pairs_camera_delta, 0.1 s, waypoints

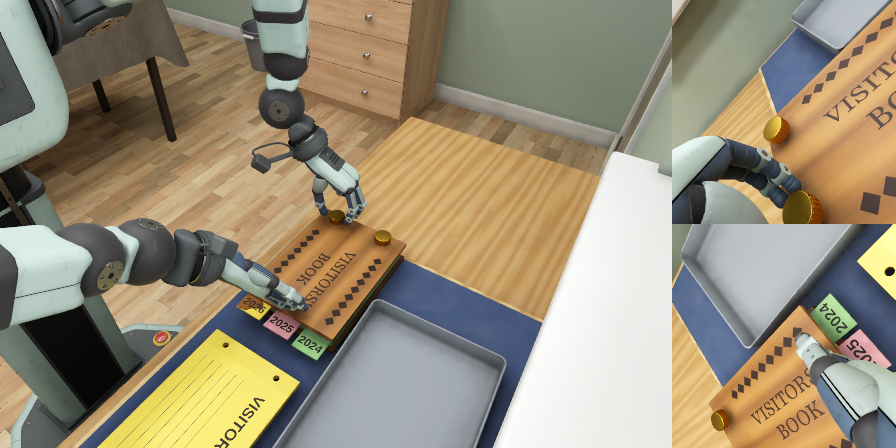R -55 34 623, 69 -47 55, 22 86 45, 25, tips 47 87 62, 22 121 81, 3 129 84, -15 121 82. L 0 -18 791, -1 74 68, -93 -26 26, 32, tips 12 -17 105, 20 -61 105, 5 -61 105, -9 -34 54. Base. Camera 595, 1 -73 -68

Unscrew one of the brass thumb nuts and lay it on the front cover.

R: position x=-1 y=+3 z=+2 rotation rx=-0.4 ry=-0.6 rz=+0.5 grip=+4 thumb thumb_x=+0 thumb_y=+0 thumb_z=+0 index index_x=+0 index_y=+1 index_z=-1 middle middle_x=-3 middle_y=+8 middle_z=-11 ring ring_x=+0 ring_y=+0 ring_z=+0 | L: position x=+0 y=+1 z=+0 rotation rx=-0.2 ry=-0.2 rz=-0.2 grip=-8 thumb thumb_x=+1 thumb_y=-6 thumb_z=+0 index index_x=+0 index_y=+5 index_z=+0 middle middle_x=+0 middle_y=+4 middle_z=+0 ring ring_x=+0 ring_y=+0 ring_z=+1 | base forward=+0 left=+0 turn_left=+0.0
